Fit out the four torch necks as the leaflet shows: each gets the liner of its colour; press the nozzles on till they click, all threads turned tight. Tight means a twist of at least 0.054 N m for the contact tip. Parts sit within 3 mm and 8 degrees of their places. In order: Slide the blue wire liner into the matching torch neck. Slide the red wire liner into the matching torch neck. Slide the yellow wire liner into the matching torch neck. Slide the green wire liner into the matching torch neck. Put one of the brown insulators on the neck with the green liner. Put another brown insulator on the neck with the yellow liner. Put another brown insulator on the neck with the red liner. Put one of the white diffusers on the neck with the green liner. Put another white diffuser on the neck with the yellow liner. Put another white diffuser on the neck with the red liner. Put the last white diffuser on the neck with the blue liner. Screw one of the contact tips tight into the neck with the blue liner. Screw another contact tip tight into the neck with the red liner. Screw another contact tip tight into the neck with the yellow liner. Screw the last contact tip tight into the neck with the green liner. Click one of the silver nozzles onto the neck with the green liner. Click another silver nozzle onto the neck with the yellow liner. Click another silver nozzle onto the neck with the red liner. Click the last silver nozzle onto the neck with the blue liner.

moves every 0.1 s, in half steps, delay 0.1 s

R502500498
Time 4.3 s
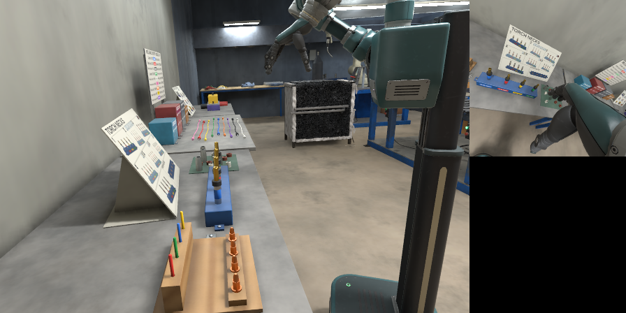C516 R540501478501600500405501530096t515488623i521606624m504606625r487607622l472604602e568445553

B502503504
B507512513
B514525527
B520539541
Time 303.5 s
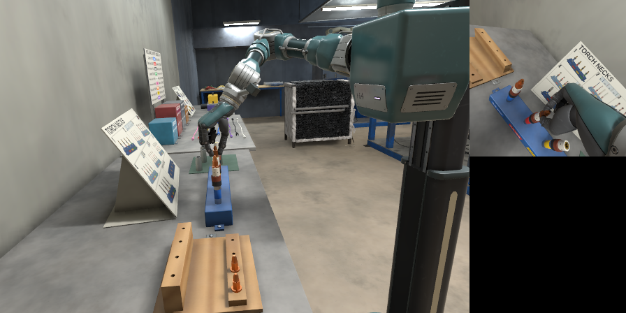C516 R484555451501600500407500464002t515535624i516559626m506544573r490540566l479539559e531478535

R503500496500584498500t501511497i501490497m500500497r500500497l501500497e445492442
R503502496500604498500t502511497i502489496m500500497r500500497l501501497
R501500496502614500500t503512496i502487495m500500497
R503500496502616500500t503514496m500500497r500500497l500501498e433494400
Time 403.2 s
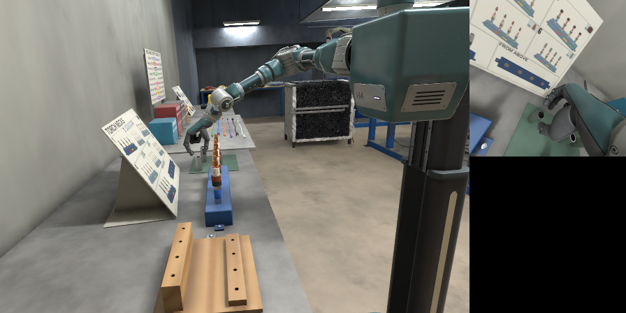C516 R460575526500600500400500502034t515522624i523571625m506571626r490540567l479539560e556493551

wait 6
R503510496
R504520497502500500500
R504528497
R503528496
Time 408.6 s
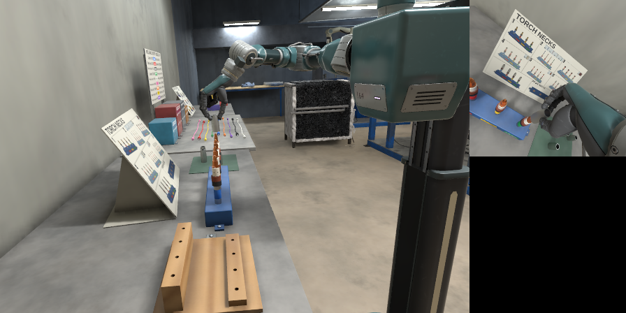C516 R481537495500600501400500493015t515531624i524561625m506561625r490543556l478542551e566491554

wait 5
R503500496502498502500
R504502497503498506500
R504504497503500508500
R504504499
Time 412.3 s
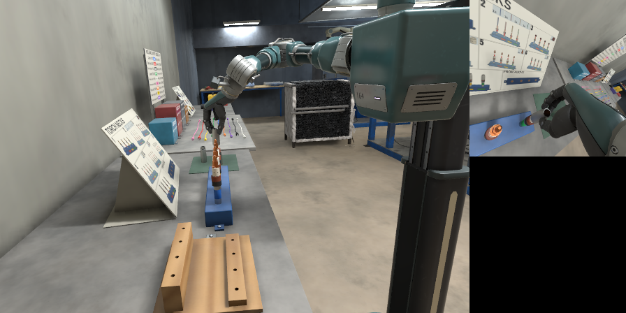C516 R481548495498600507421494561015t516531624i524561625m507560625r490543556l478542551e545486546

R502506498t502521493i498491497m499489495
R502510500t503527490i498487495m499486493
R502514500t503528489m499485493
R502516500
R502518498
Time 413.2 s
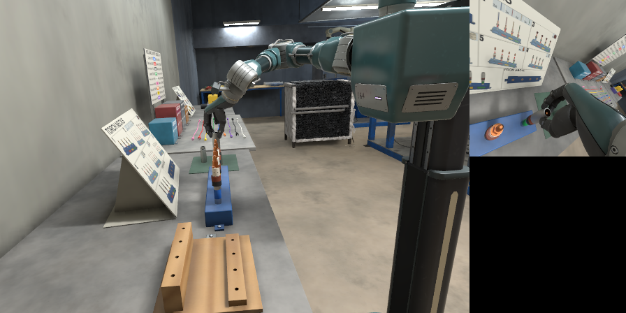C516 R481552495497600507421494561014t515532624i524561625m506561625r490543556l478542551e545487546

R502520498
R502518498t503528489m499486494
R502514498499500496500
R502508498
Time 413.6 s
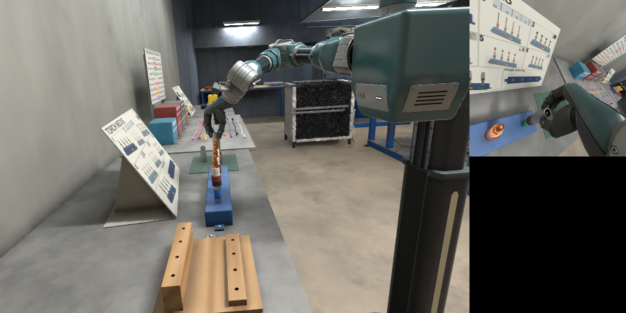C516 R481552495497600507421493561014t515532624i524561625m506561625r490543556l478542551e545488546

R502504500
R502500498
R502496498
R502496498
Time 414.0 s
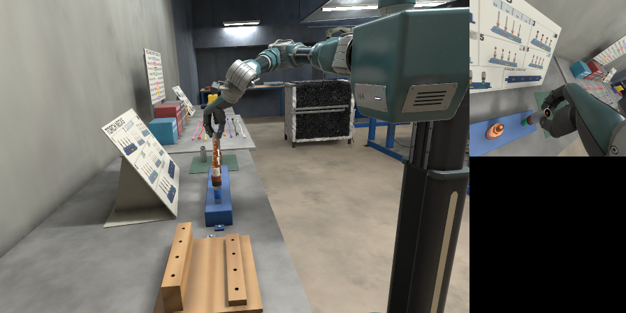C516 R481552495499600506421495561014t515532624i524561625m506561625r490543556l478542551e545487546

R502496498
hold
R502496498
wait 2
R502500498t502514496i498494498m500493497
Rt499500500i500499500m500499500
Rt500499500i500501500m500501500
Rt500499500i500501500m500502500
R502498498t500499500i500502500m500502500
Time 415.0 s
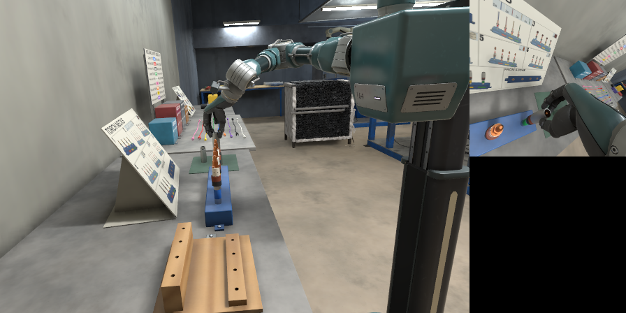C516 R481551495499600506421495561017t515530624i524562625m506562626r490543556l478542551e545487546

R502494498t500498500i500503500m500503500
R502484498t500492500i500509500m500509500r500498503l500499501
R504472501i500507500r500499503l501498505
R502464512500498500500t500495500r500498506l500499504
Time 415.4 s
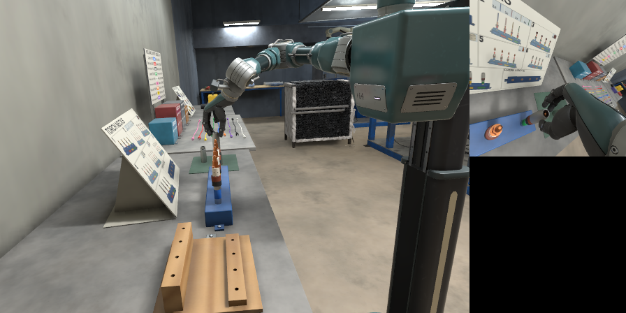C516 R481549495499600506421495561029t515525624i524569625m506568626r490542557l478541552e545487546

R502464531500494500500r500499504l500499503
R498474562500488500500i499501500l500500502
R498488589498482500500r500500502
R498512607498476500500r500500502l501500502
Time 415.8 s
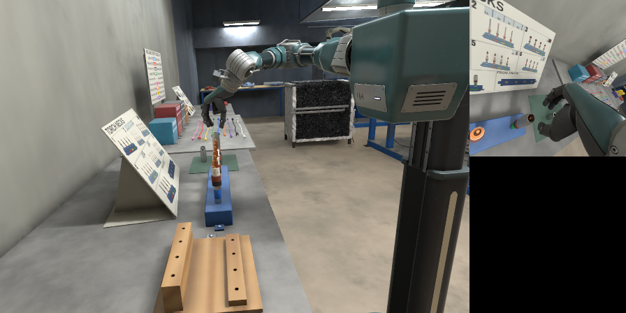C516 R481544504499600506418496556035t514522624i524571625m506572626r490541562l478540556e553488550

R497534611498472502500r500500502
R496558602498468500500r500500502l500500502
R496574592496468499500
R497586584496470499500r500500501l500500501
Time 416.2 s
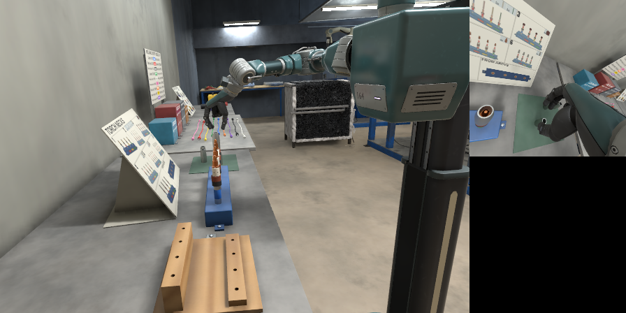C516 R480552525499600503408498539035t514522624i523572625m506572626r490541565l478539559e573495556

R498590576498472500500r500499501
R500582563498478500500
R500572548498484500500
R499552526
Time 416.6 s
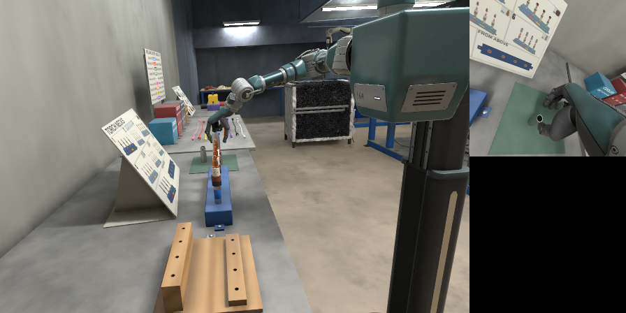C516 R479569540500600501403500522035t514522624i523572625m506572626r490540566l478539559e580497556

R501534510500496500500
R502516498
R504508499
R502502498
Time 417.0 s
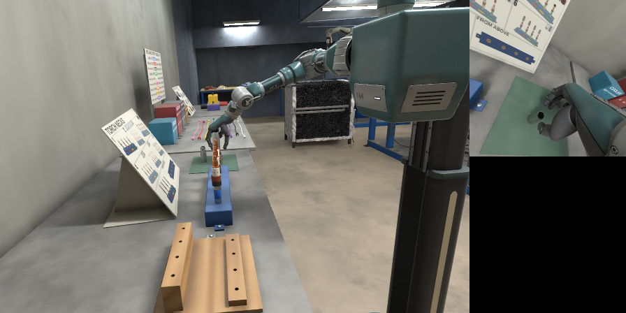C516 R479575542500600500402500520035t514522624i523572625m506572626r490540566l478539559e579497556

hold
hold
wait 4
R501510496
R501520496
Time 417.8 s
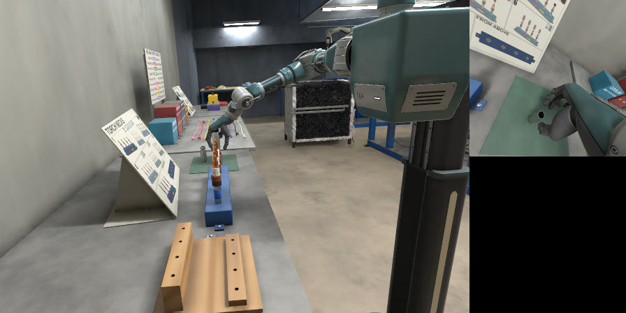C516 R479575542500600500402500520035t514522624i523572625m506572626r490540566l478539559e578497556

R501528496500498500500
R503528496
R502524498
R502516498
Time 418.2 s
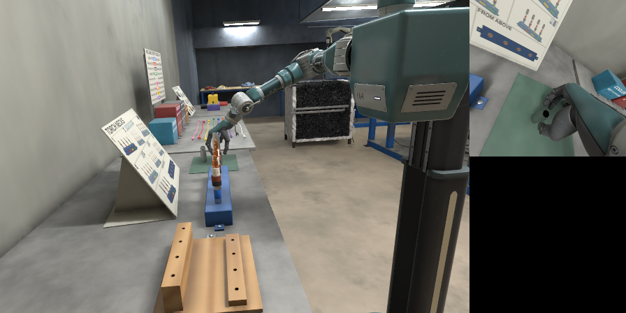C516 R479581542500600500402500519035t514522624i523572625m506572626r490540566l478539559e576497556

R502508498
hold
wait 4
R500496498
hold
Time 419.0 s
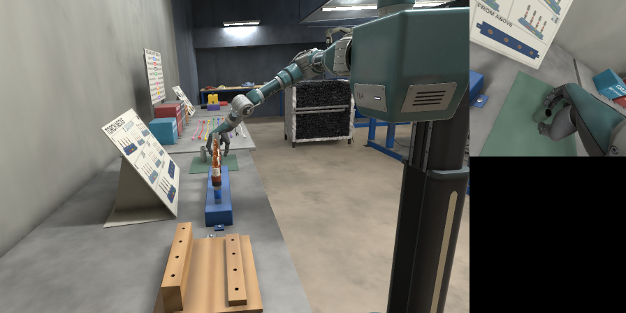C516 R479583542500600500402500519035t514522624i523572625m506572626r490540566l478539559e575497556

hold
hold
Rt501505500i500496500m500494499
hold
Rt500505500i500496500m500494500
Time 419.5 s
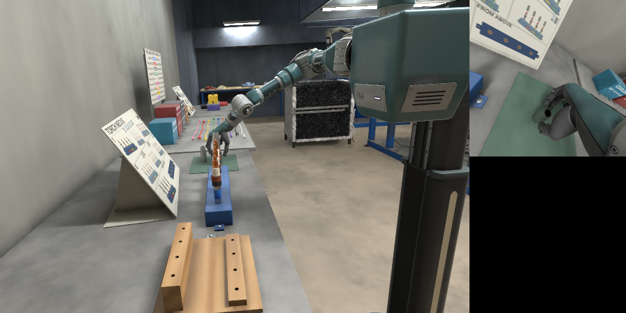C516 R479583542500600500402500519030t515524624i523570625m506569625r490540566l478539559e575497556

Rt500504500i500496500m500495500
Rt500504500i500496500m500495500
Rt500504500i500496500m500495500
Rt500499500i500496500m500495500
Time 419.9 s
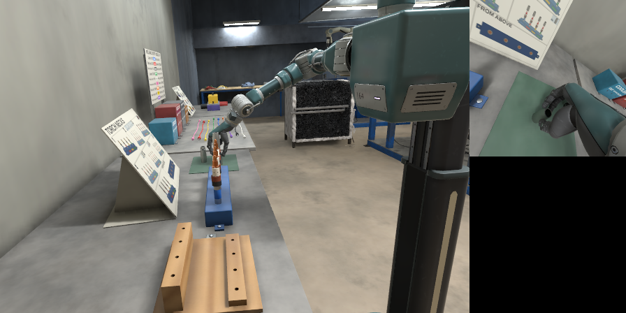C516 R479583542500600500402500519020t515529624i523565625m506562625r490540566l478539559e575497556

Ri500496500m501500500
Ri500495500m500501499
Rt500502500i500501500m500498499
Rt501508498i500499499m500495499r500500499
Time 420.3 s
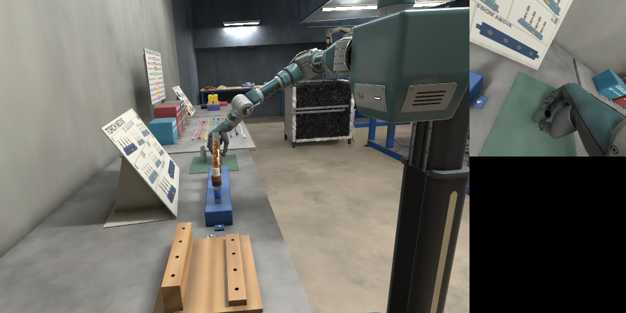C516 R479583542500600500402500519020t515527625i524561626m506562625r490540566l478539559e575497556

Rt501513497i499496498m500493498r500500497l501500497
R503492496t501511497
R503480494r500500497
R504456484r500500497l501500498
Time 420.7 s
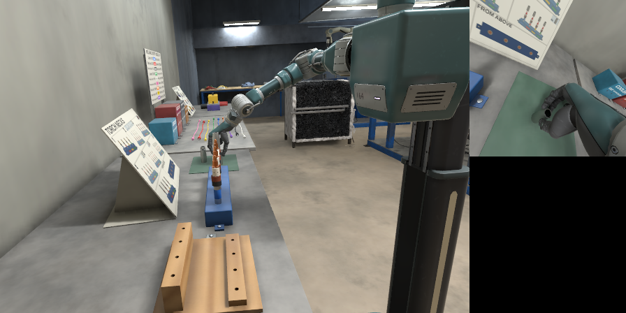C516 R479582542500600500402500519017t515529624i523561625m507560626r490540563l479539557e575497556

R504436470500498502500l501500498
R506416452500494502500m499493497r500500497l500500498
R506404438502492500500t500512497i499494498l500500498
R508400428500490498500t500513496m500492496r500501497l500500498
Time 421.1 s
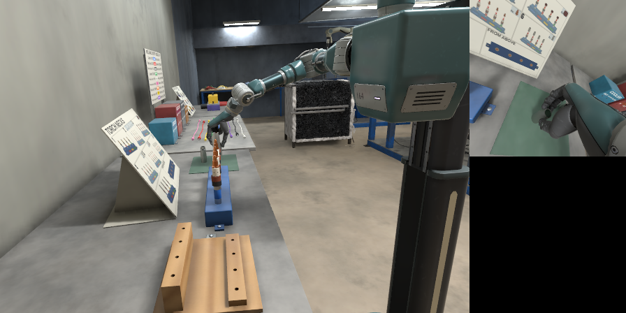C516 R479569536499600500401499517017t516529624i523561625m506560625r490540560l479540554e579497556

R506400426500490498500l500501498
R506402424500488500500t501514496
R507402420500488500500r500501499l500501499
R508410414500488500500
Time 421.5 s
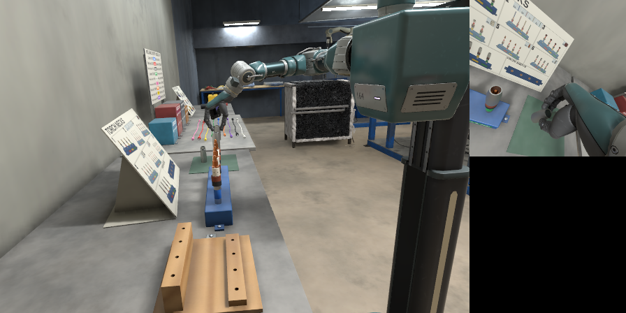C516 R480549521499600501400499509016t515529624i523561625m507560625r490541558l479541552e579496556

R506416408500488500500
R508430398500488500500m499491496r499501499l500501499
R509442390500488498500
R510462384500488498500
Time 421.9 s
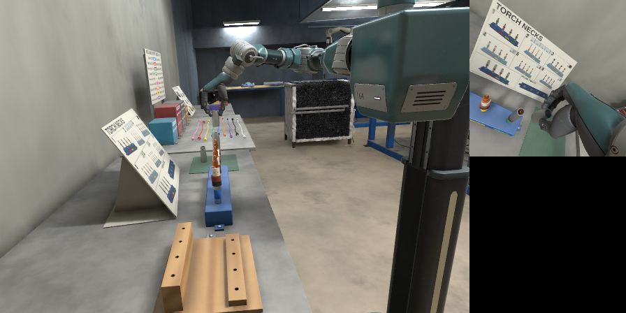C516 R481533503499600501400499501016t515529624i523561625m506560625r490542557l478541551e571494555

R508482380500490500500e425462476
R509504386498492500500e429460474
R507516400500494500500
R508530426500494498500
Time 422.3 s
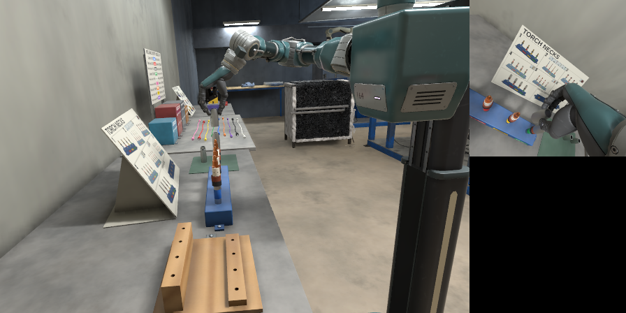C516 R482531480499600500400499495016t515529624i523561625m506560625r490542556l478542551e556487551

R503532460
R502526486
R503514496
R504506497
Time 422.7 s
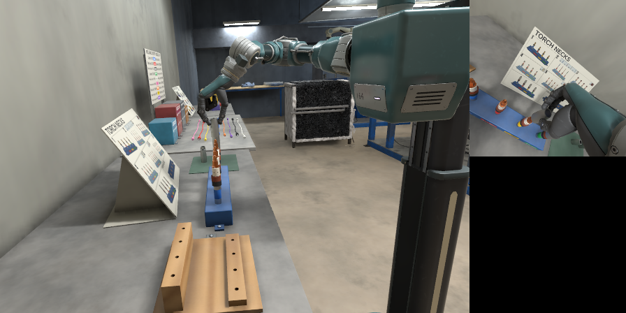C516 R483537473500600501400500493016t515529624i523561625m506560625r490542556l478542551e548485547

hold
R502500498
hold
hold
